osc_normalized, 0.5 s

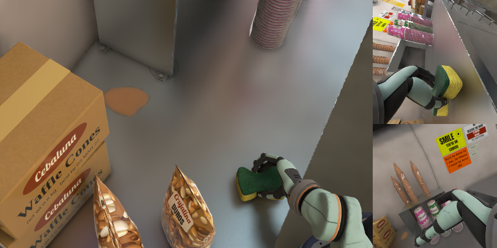R 468 -78 404, -3 96 -28, 99 5 9, 81, tips 13 -10 103, 18 89 104, 3 90 105. L 285 451 39, 34 42 -84, -90 39 -17, 35, tips 12 -16 105, 18 -63 106, 4 -64 105. Camera 53 791 879, 42 -27 -87, -42 -90 7

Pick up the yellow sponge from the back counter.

[0.005, 0.005, -0.002, 0.000, 0.000, 0.000, -1.00, 0.000, 0.000, 0.000, 0.000, 0.000, 0.000, 0.000, 0.000, 0.000, 0.524, 0.378, 0.092, 0.001, -0.002, 0.252, 0.38, 0.001, 0.021, 0.004, 0.001, -0.009, 0.004, 0.000, 0.000, 0.000]
